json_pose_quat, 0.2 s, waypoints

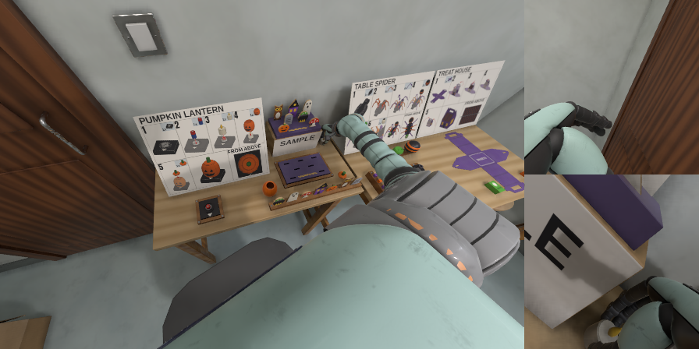R 422 -618 22, 0 0 -100, 94 -35 0, 23, tips 13 20 105, 18 55 105, 4 57 105. L 332 319 616, 92 -8 -39, -9 -100 0, 81, tips 13 10 103, 18 -89 104, 3 -89 105. Base. Head -32 54. Camera 82 -40 630, 45 -31 -84, -53 -85 3
{"right": {"position": [0.422, -0.618, 0.022], "rotation": [0.002, 0.821, 0.571, 0.001], "gripper": 0.023, "thumb": [0.013, 0.020, 0.105], "index": [0.018, 0.055, 0.105], "middle": [0.004, 0.057, 0.105]}, "left": {"position": [0.332, 0.319, 0.616], "rotation": [0.025, 0.832, -0.035, 0.553], "gripper": 0.081, "thumb": [0.013, 0.010, 0.103], "index": [0.018, -0.089, 0.104], "middle": [0.003, -0.089, 0.105]}, "base": [0.000, 0.000, 0.000], "head": [-0.560, 0.948]}

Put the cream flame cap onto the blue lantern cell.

{"right": {"gripper": 0.007, "thumb": [0.014, 0.031, 0.102], "index": [0.018, 0.049, 0.104], "middle": [0.004, 0.054, 0.105]}, "left": {"rotation": [0.025, 0.832, -0.035, 0.554]}, "head": [-0.558, 0.947]}
